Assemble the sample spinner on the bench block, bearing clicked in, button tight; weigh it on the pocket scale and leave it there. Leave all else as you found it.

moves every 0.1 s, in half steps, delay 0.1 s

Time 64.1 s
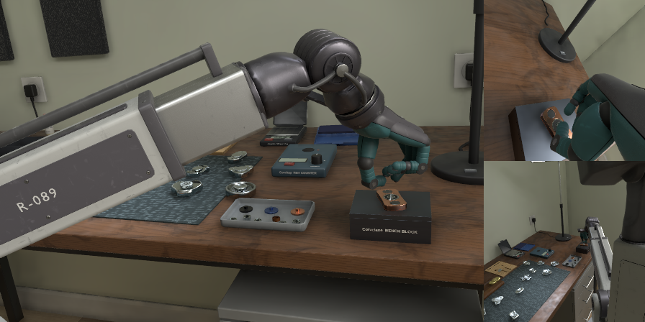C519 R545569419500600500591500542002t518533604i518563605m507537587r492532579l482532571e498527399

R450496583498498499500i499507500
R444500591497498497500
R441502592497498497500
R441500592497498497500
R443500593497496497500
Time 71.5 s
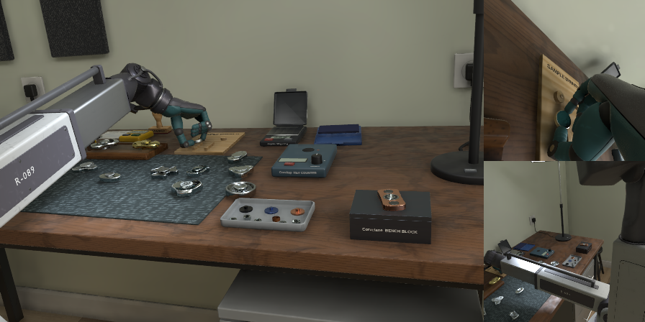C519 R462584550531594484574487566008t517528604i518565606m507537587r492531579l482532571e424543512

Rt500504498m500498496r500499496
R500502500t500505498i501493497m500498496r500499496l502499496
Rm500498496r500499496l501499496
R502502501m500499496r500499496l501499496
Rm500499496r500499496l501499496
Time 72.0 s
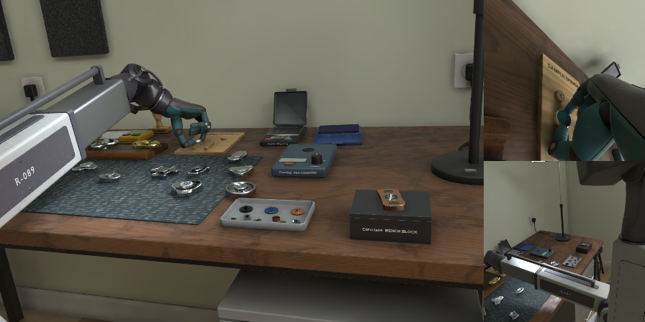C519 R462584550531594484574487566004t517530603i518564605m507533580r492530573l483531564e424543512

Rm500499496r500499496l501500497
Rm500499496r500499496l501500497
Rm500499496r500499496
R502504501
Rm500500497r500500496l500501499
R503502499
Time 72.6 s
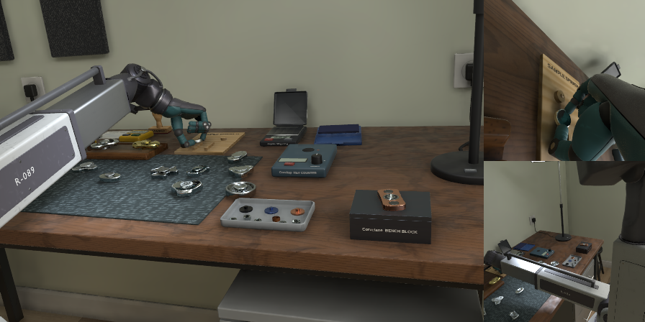C519 R462584550531594484574487566003t517530603i518564605m507532573r492528567l484530558e424543512

hold
Rt500503499m500501498r500500497
R502502501
hold
R502500501
R502496501
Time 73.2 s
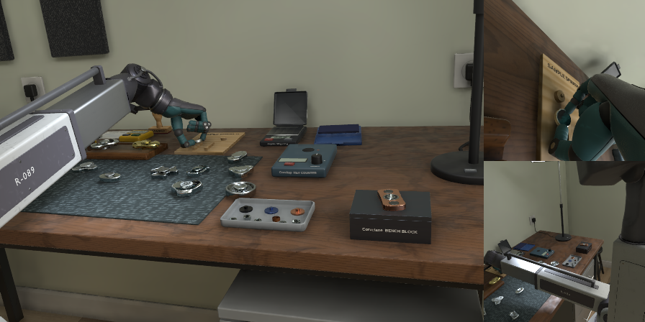C519 R462584550531594484574487566003t517530604i518564605m507533570r492528564l483531557e424543512

R503490499
R503484499
R502482501t501505499i501494498r499501498
R502478501
R500482500i501493497
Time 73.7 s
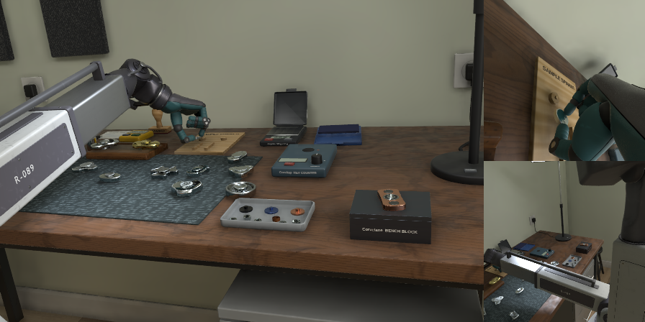C519 R462581550531594484574487566000t517532603i518562605m507533570r492529564l483531557e424541512

R503490499
hold
hold
R500500500
hold
hold
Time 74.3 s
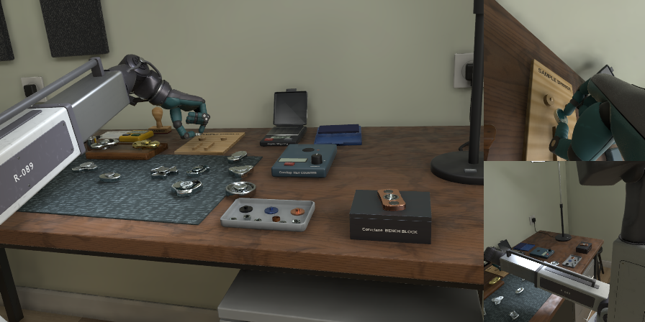C519 R462579550531594484574487566000t518533604i518562605m507533570r492529564l483531557e424538512

hold
R500500500
hold
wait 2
R501502498503500503500
R499504497508498512500
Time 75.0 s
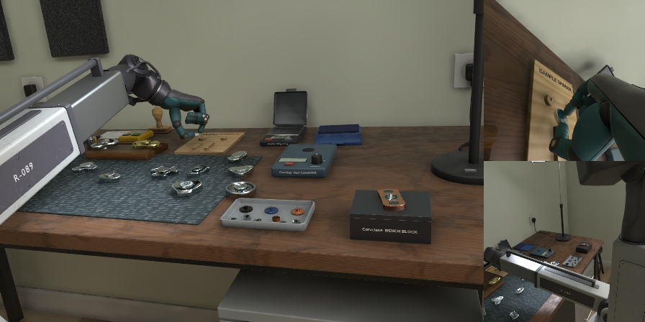C519 R462579550531594484574487566000t518533604i518562605m507533570r492529564l483531557e424539512

R498504495509498519500
R496504494510498522500
R496504494512498523500
R497504492512496523500t500503499i502492495
R496506494512496523500
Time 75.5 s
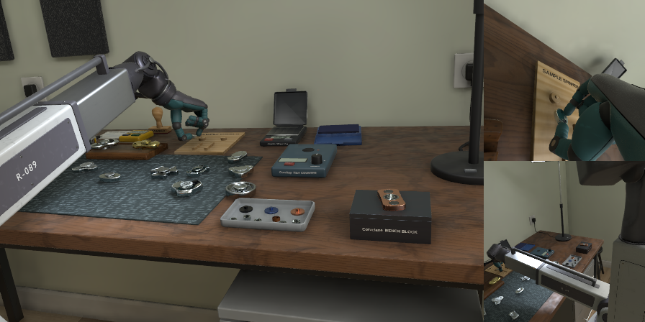C519 R460581549514599493574494567000t518533604i518562605m507533570r492529564l483531557e429537508

R496506494512498523500
R498506495510498517500
R499506497
R503506499501500503500
R503506499
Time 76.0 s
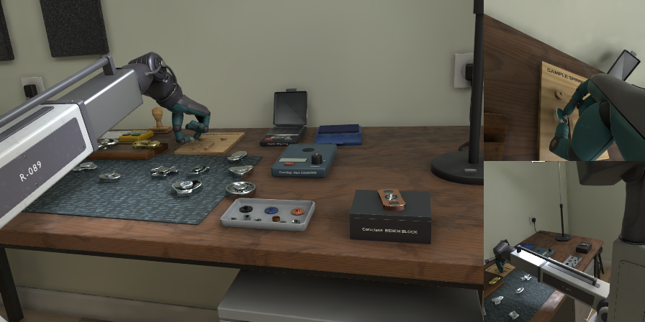C519 R459582548500600501573499568000t518533604i519562605m507533570r492529564l483531557e434537502

R502506501
R502506501
R502504501
R503504499
hold
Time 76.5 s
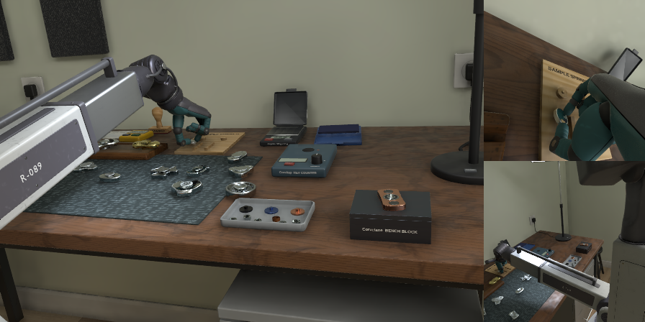C519 R459584548500600500573500568000t518533604i519562605m507533570r492529564l483531557e434538502

R502504501
hold
R502500501
hold
hold
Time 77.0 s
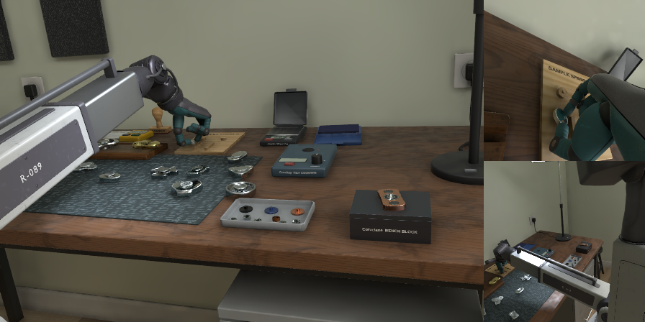C519 R459584548500600501573499568000t518533604i519562605m507533570r492529564l483531557e434539503

R501500498
hold
hold
Rt500502499i501493496r500500499l500500501
Rt500501500i500497499l500500501
Rt500499500i500501500r499500500l501500500
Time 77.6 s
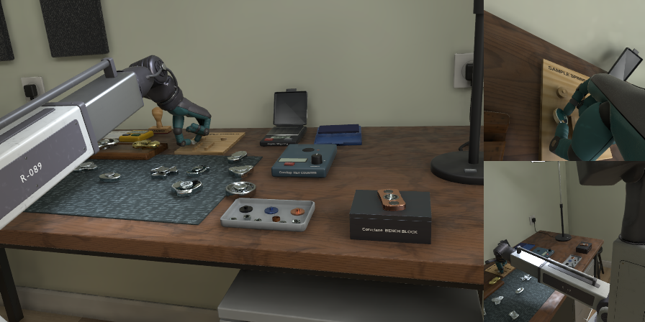C519 R459584548500600500573499568000t518533604i519562605m507533570r492529564l483531557e434538502

Rr499500500l501500500
Rt500499500i500501500r500500499
Rt500498500i500501500r500500499
Rt500496501i500503501
Rt500493501i499508500m500500504r500500503l500500502
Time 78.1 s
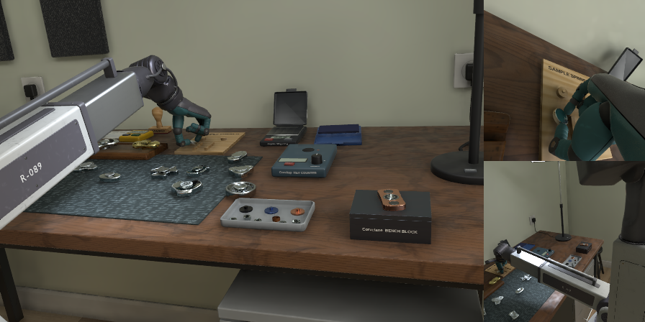C519 R459584548500600500573499568002t518531604i519563605m507533570r492529564l483531556e434538502

Rt499492501i498510500m500502509r500501506l500500505
Rt499495500i498507500m500502509l500501510
Ri499503500m500503509l500501507
Rm499502507r499501503
Rm499501506r499501503l500501502
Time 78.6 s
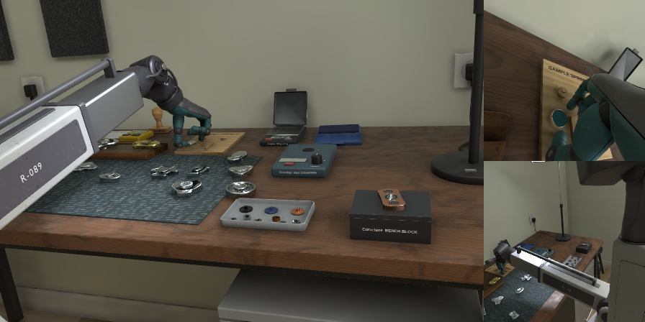C519 R459584548500600500573500568017t517522605i517573605m507535580r492530571l482531564e434538502

Rm500501504r500501503l500501502
Rr500501503l500501502
Rr500501503l500501502
Rm500500501l500501502
Rr500500502l500500504
R499500502
R498502505499500502500l500500501
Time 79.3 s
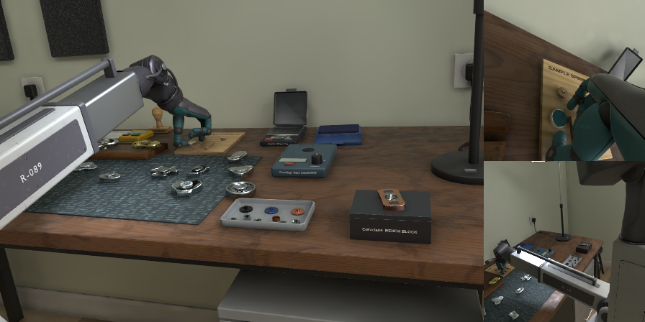C519 R459584548500600500573500568018t517522605i517574605m507536587r492531578l482533570e434538502

R498502505l501500501
R498502505
R498502504
hold
R502504501
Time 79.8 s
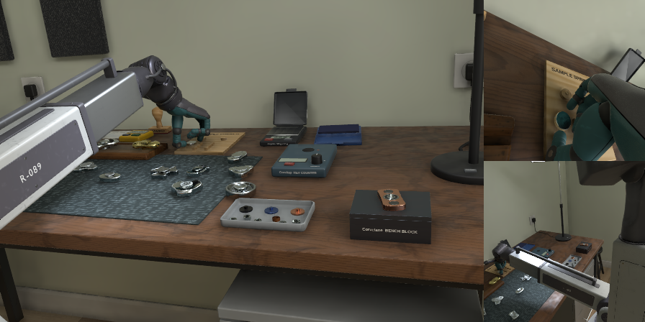C519 R458585549500600500573500568018t517522605i517574605m507536587r492531578l482532571e434539504

hold
R503504499
R501506498
R500506500
R502500501
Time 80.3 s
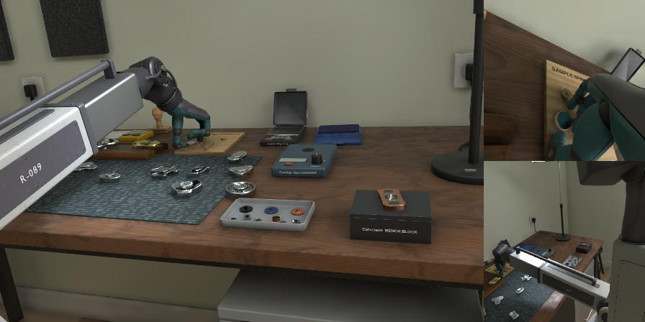C519 R458585549500600501573500568018t517522605i517574605m507536587r492531578l482532571e434539504

Ri500499501
hold
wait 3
Rt500504499i500496500
Rt501505499i501495500
Ri501495500
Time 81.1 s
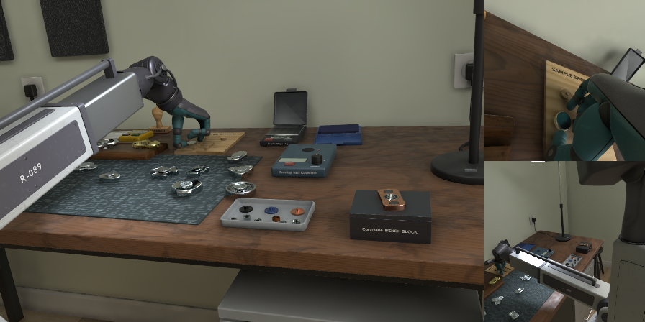C519 R458585549500600500573500568015t517524604i517572606m507536587r492531578l482532571e434539504

Rt501503500i501495500
Rt500502500i500495499
Rt500502500i501495499
Rt500499500i501495499
Rt500500499i500498499r500500499l500500499
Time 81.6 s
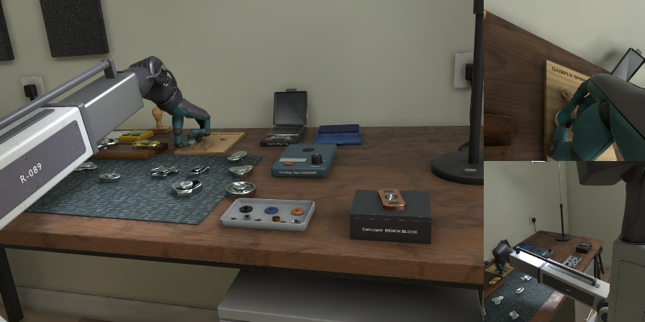C519 R458585549500600500573500568008t517528604i518566605m507536587r492531578l482532571e434539504

Rt500503498i500497498m500499496r500499496l501499497
R500502500t500506498i500496498m500498496l501499496
Rm500498496r500499496l502499496
R503502499t501505499i501494498m500498496r500499496l502500496
Rm500498496r500499496l502500496
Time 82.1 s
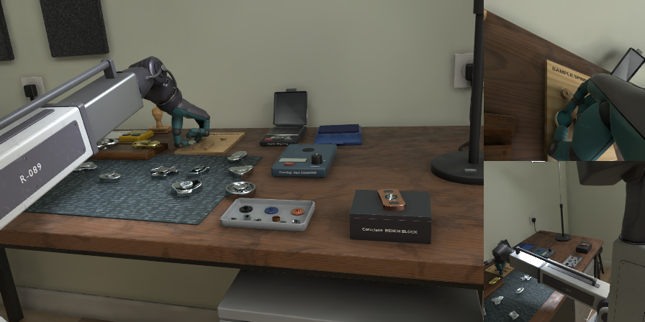C519 R458585549500600500573500568006t517529604i518565604m507534583r492530575l483531566e434539504

R502504501m500499496r500499496l501499496
Rt500505498m500499496r500499496l500499496
R502502501m500499496r500499496l500500497
Rm500499496r500499496l500500498
Rm500499496r500499496l500500498
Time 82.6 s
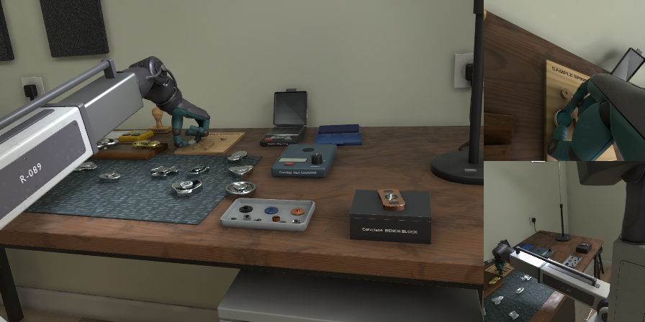C519 R458585549499600500573500568004t518529604i518565605m507532576r492529569l483530560e434539504

hold
Rm500500497r500500497l500501498
hold
R502500501
R502496501m500501498r500501498
R502490501
R502484501
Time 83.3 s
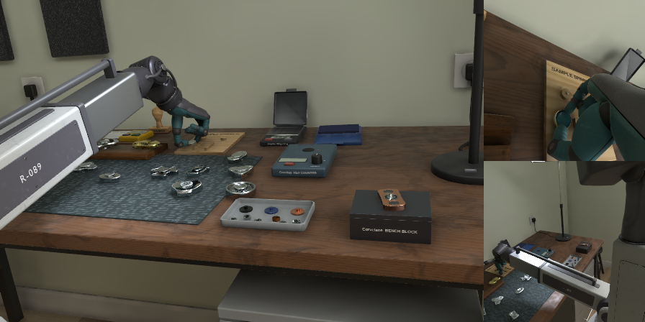C519 R458585549499600500573500568004t518529604i518565605m507532571r492528565l483531556e434539504

R500480500
R500478500
R503484499
R503492499
hold
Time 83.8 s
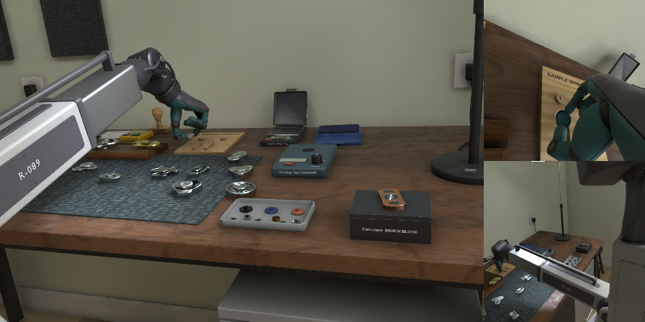C519 R458580549500600500573500568004t518529605i518564605m507532570r492529564l483531556e434535504

hold
hold
R504480495
R509460489
R521446472
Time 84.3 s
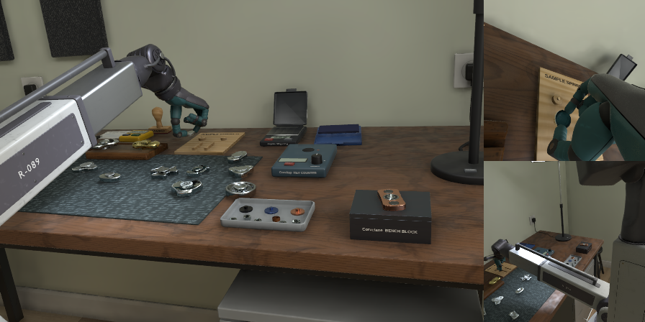C519 R458577548500600500573500568004t518529605i518564605m507532570r492529564l483531556e434533504

R531448455
R543462438500502500500
R551484426497504501500t500505496l501500501
R552496423497504501500
R552500423497506501500
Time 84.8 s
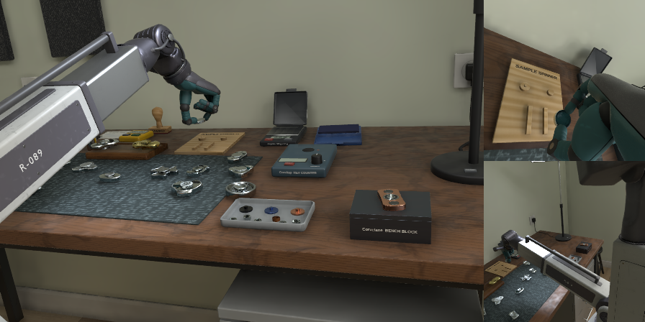C519 R468568534499600500574501567004t518529604i518565605m507532570r492529564l483531556e441525492

R553500421
R555500422500506500500
R555500422500506500500
R553500421497508501500
R552500423497508501500
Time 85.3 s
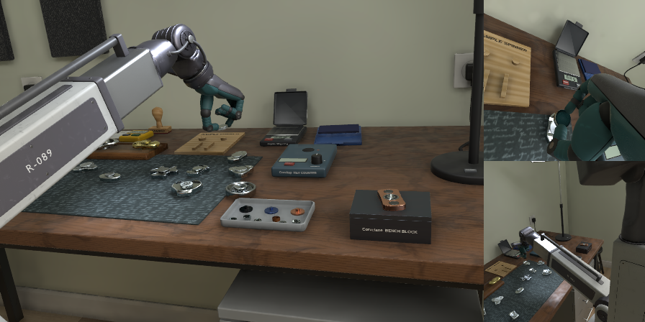C519 R482568513498600500578501563004t519530604i518565605m507533570r492529564l483531556e451525474

R554500423497506501500
R554500423497506501500
R552500423497508501500
R552500423498508499500
R552500423498508499500
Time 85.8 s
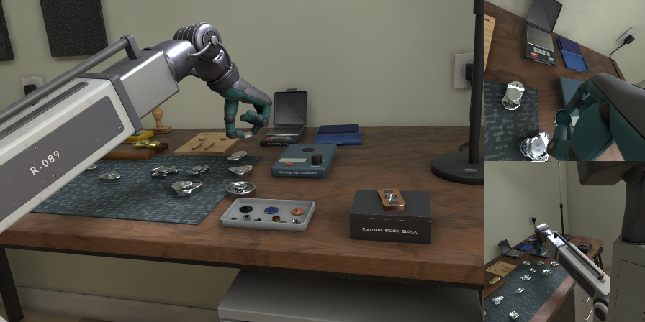C519 R495568494497600498581503558004t519530604i518565605m507533570r492529564l483531556e461525457

R555500422497508501500
R555500422497508501500
R552500423497506501500
R552500423497506501500t498505497i501495499
R552500423498508499500
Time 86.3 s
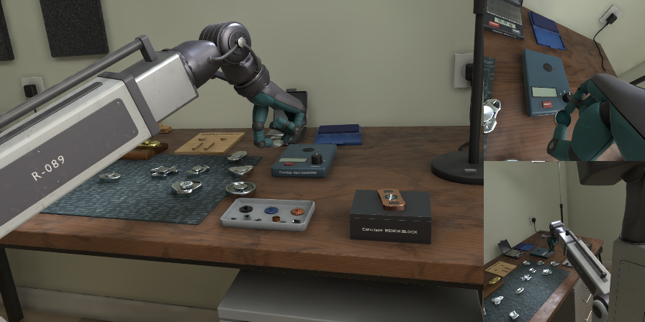C519 R510568471496600498585505552004t519530604i518565605m507533570r492529564l483531556e471525441

R554500423498508499500
R552500423497506501500
R553500421497506501500
R552500423500506500500
R554500423500506500500
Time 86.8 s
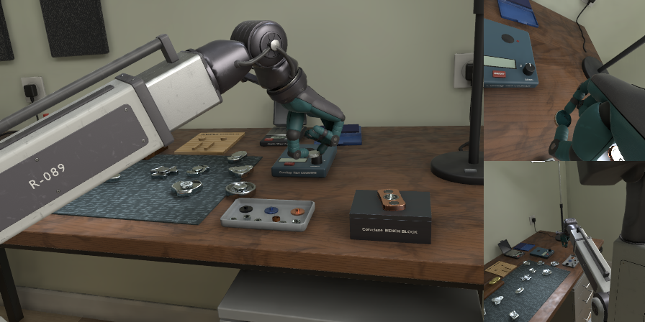C519 R524568450495600497588506547004t517530604i518566606m507533570r492529564l483531556e482524426

R554500423497506501500
R552500423497506501500
R552500423498506499500
R551502424498504499500
R550504428
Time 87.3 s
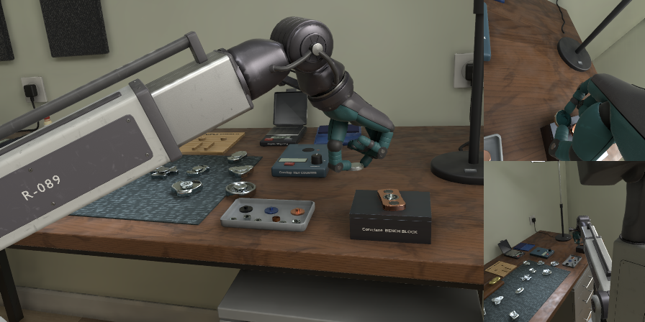C519 R538568429494600497590507542004t517530604i518566606m507533570r492529564l483531556e494524410

R543508438498502499500
R531514455
R518520475
R507514490
hold
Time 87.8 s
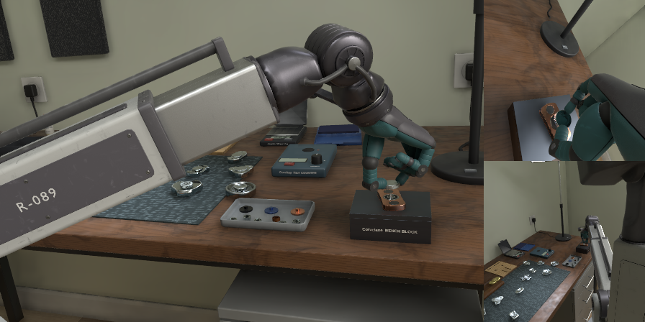C519 R546571417494600496591507542004t517530604i518566606m507533570r492529564l483531556e502526398

Rt501504497i501494497
hold
hold
hold
R500500504
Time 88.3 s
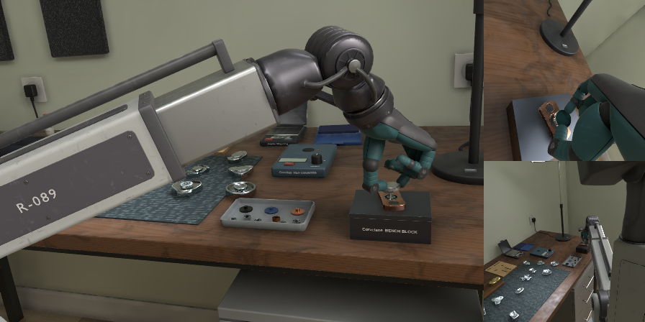C519 R546571416494600496591507542004t518530604i518565605m507533570r492529564l483531556e502527398

hold
hold
hold
R501502503504500502500
R502504501512500503500
R503506499513500501500
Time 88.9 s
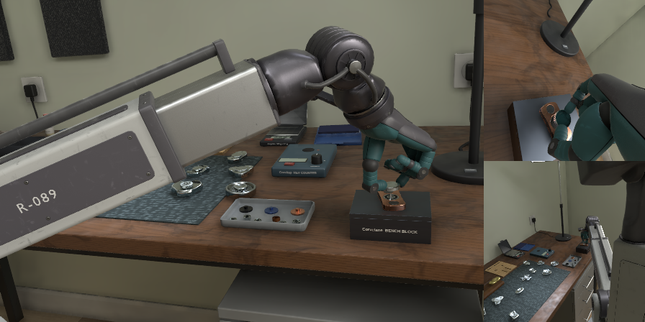C519 R546571417494600498591506542004t518530604i518565605m507533570r492529564l483531556e502527398

R502508501
R501508503
R499506502
R499504502
R501504503t501506497i501494498
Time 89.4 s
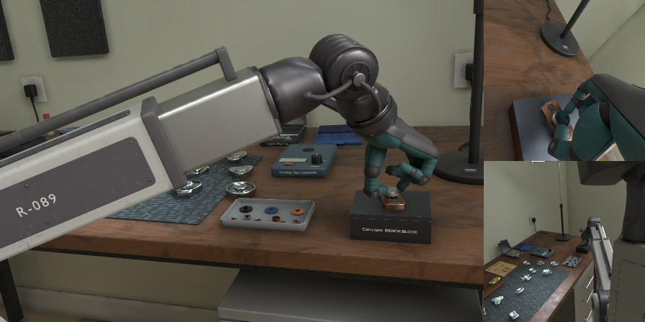C519 R546573417494600503591505542004t518530604i518564605m507533570r492529564l483531556e503529395

R501500503
hold
hold
hold
hold
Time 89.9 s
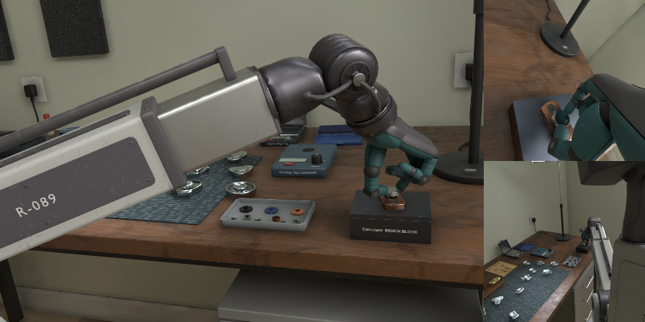C519 R546573417494600503591505542003t518530604i518564605m507533570r492529564l483531556e503529395

hold
hold
hold
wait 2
R500502500
hold
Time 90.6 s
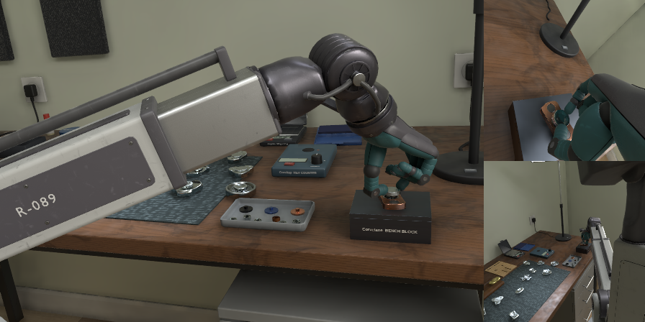C519 R546573417494600503591505542003t518530604i518564605m507533570r492529564l483531556e503529395

Rt500504497i500497499m500500501l500500502
Rm500500503r499500500l500500503
Rm500500504r499500501l500500504
hold
Ri501496499m500501503r500500501l501500503
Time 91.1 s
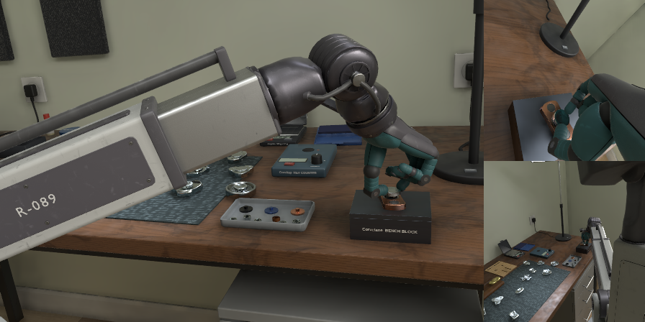C519 R546573417494600503591505542003t518531604i518564605m507532573r492529566l483531559e503529395

Rt500503498i501497499l501500502
Rt500501500i500499500m500500499l501500500
Rt500499500i499500500l500500499
Ri500501500
Rt500499499i500502500r500500499
Rt500499499
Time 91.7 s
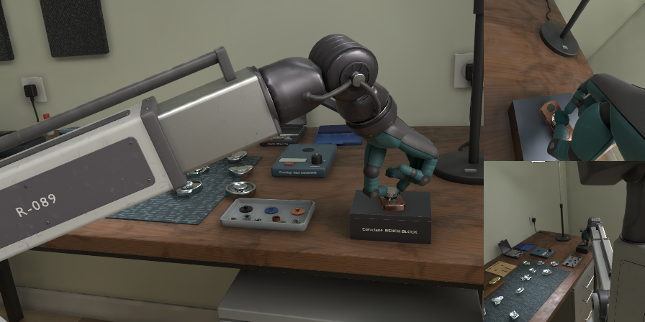C519 R546573417494600503591505542004t518529605i518565605m507533573r492529567l483531559e503529395

Rt500496501i499504501
Rt499494501i499507500m500500504r500500503l500500502
Rt499494500m500502508l500501505
Rm500503509l500501508
Ri500501500m499503508r499501504l500500505
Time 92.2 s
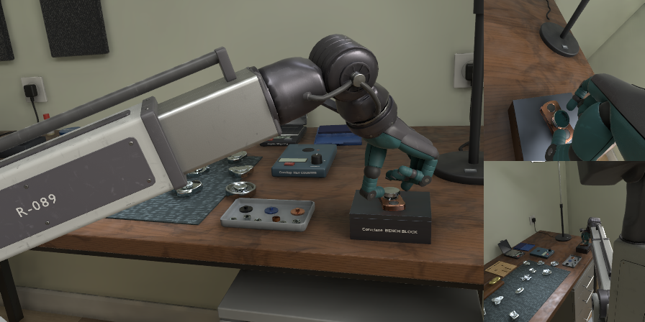C519 R546573417493600503591505542015t518523604i517573605m507534579r492529570l482531562e503529395

Rm499502506l500500503
R501498503t499500500m500501503r500501503l500501502
R499490506499500497500m500501502r500501503l500501502
R498480510496500494500r500501503l500501502
R496478509495500491500r500501503l500501502
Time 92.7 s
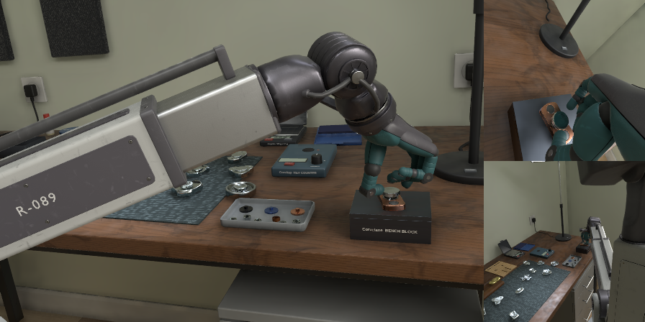C519 R546572417495600502591504542017t517523604i517573605m506536586r492530575l482532567e502528396

R497482507497500492500m500500501l500500504
R500490504498502495500
R501496503
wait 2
Rt500499501i499501502
Rt501495507i498508509
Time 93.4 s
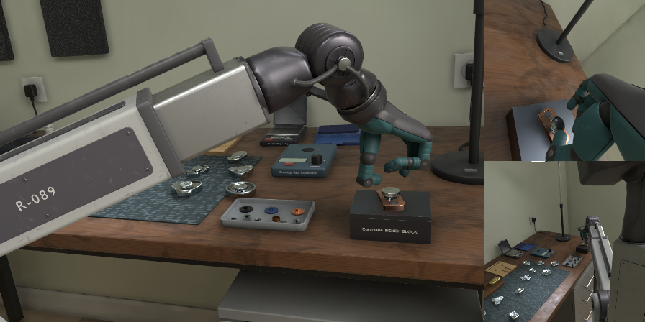C519 R546568418500600500591500541017t517522604i517573605m506536587r492531578l481532571e499526398

Rt503485514i498519514
Rt500475515i499524511
Rt497474510i501518505
Rt498484503i501511499
Rt500492501
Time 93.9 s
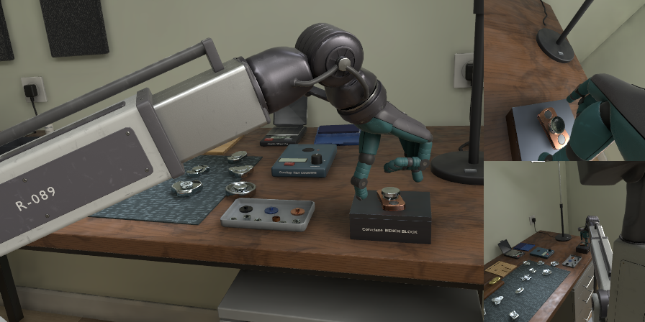C519 R546568418500600500591500541059t516495622i515600620m506536587r492531578l481532571e499526398

Rt501497500
Rt498499500
Rt498505500i500497501
Rt499509500i500494502
Rt500511500i500491503
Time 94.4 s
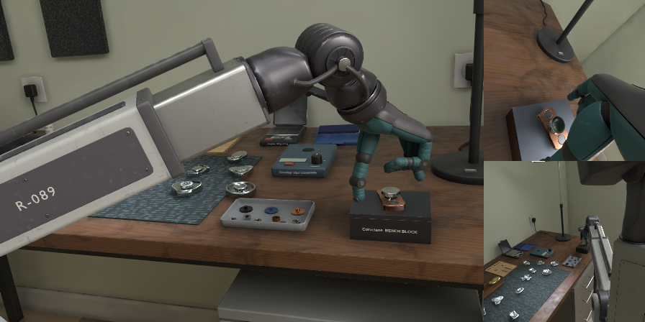C519 R546568418500600500591500541063t515492622i516602619m506536587r492531578l481532571e499526398

Rt500511500i500490503
Rt499511500i499490502
Rt499511500i499490502
Rt500509500i500489501
Rt500506500i500489501
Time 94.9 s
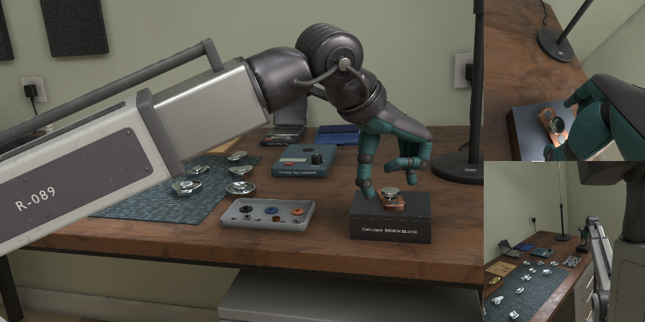C519 R546568418500600500591500541036t515511622i515586623m506536587r492531578l481532571e499526398

Rt500504500i500489500
Rt500504500i500491500
Rt500505500
Rt500507500
Rt500498499i500496499l501500500
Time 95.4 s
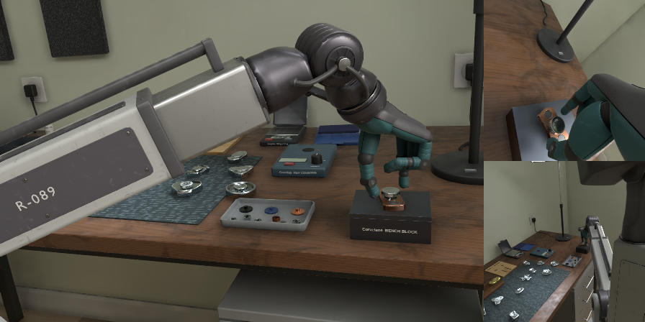C519 R546568418500600500591500541020t515519622i515572623m506536587r492531578l481532571e499526398

Rt501504499i501492499m500499497r500499497l501500498
Rt500502500i500501500m499500500r499500500l501500500
R501504503500498500500t500501500m500500501
R501508503t500502500
R499508502t500503500i500498500m501500500
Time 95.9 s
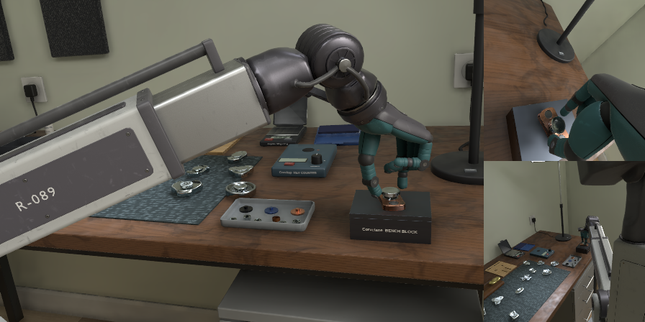C519 R546569418500600500591500542017t515521622i516570623m506536587r491531578l482532570e499526398

R499506502t501508499i501492499m500499496r500499496l501500498
Rt500501500i500501500m499500500r500500499l500501500
Ri499504500m500500501
Ri499505500r500500501
Rl501500501
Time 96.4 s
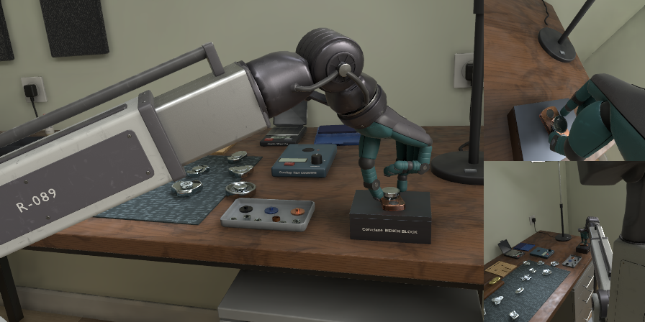C519 R546570418500600500591500542013t515525622i515570623m506536587r491531578l481532570e499527398

Rt500503500i500497500
Rt500505500i500498500
Ri500497500
Rt499504500i500497500
Rt499499500i500497500
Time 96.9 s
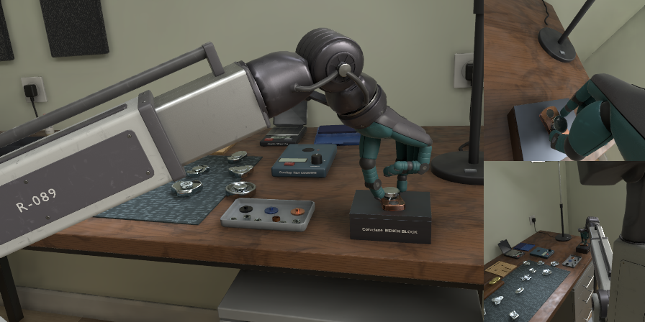C519 R546570418500600500591500542010t516527622i515569623m507536587r491531578l482532570e499527398

Rt500499500i501496500
Rt500501500i500499500
Rt501507498i501495499m500500499r500500498l501500499
Rt501509498i501493499m500498496r500499496l501499497
Rt500506498i500495499l502499496
Ri500495499m500498496r500499496l502499496
Rt500505499m500498496r500499496l502500496
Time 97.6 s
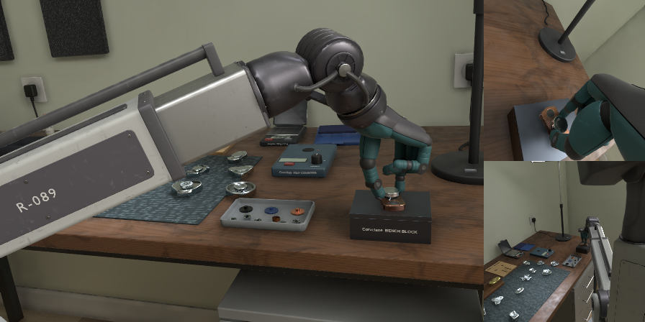C519 R546570418500600500591500542006t515529622i516566623m507535584r491530575l482531567e499527398

Rm500499496r500499496l501500497
Rm500499496r500499496
hold
Rm500500497r500500496l500500499
hold
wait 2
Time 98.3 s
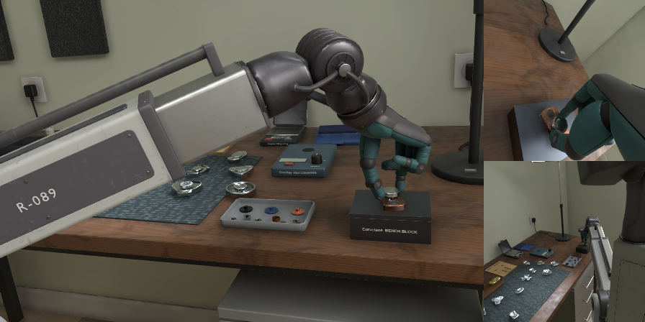C519 R546570418500600500591500542006t515528622i515565623m507533576r492529569l483531561e499527398

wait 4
Rm500501502r500500502l500500502
Rt500496500i500504500m500501503r500501503l500500503
Rt498495500i501505500m500501504r500501504l500501504
Rt493497500i507503500m500501504r500501504
Rt487502500i512498500m500501504r500501503l500501503
Rt485507500i514494500r500501503
Rt490508500i510492500m500501502l500500502
